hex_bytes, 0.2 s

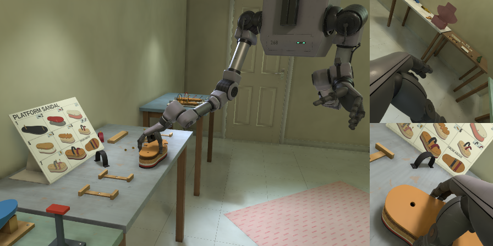R -144 469 1242, -2 100 -6, -98 -1 18, 81, tips 16 0 125, 25 95 125, 5 97 126, -12 43 55, -28 40 51. L 465 174 853, -79 45 -42, -55 -20 81, 96, tips 15 12 123, 26 -105 124, 5 -106 125, -16 -106 122, -40 -102 103. Base. Camera 526, 1 26 97, 100 -3 0

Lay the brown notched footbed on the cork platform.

8018108118028047E54E0800800800800800800800800800800800800800800800800800800800800800000800800800800800800800800800800800800800800800800800800
